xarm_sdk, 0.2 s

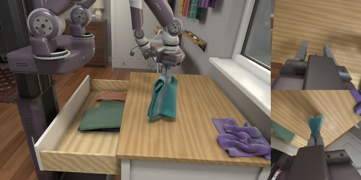R 512 -98 370, 1 0 -100, 79 -62 0, 10. L 475 254 314, 46 7 -88, -2 -100 -9, 56. Base. Camera 404 -870 680, -3 90 -43, 100 5 3
right.set_servo_cartesian([512.5, -98.3, 370.2, 179.7, -0.3, 51.9])
right.set_gripper_position(92)
left.set_servo_cartesian([474.6, 254.1, 314.1, -174.1, -27.3, -3.9])
left.set_gripper_position(505)
base.move(0.0, 0.0, 0.0)

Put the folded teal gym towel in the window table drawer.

right.set_servo_cartesian([513.8, -108.2, 368.2, 179.8, -0.3, 57.6])
right.set_gripper_position(52)
left.set_servo_cartesian([474.6, 254.0, 314.1, -174.2, -27.3, -3.8])
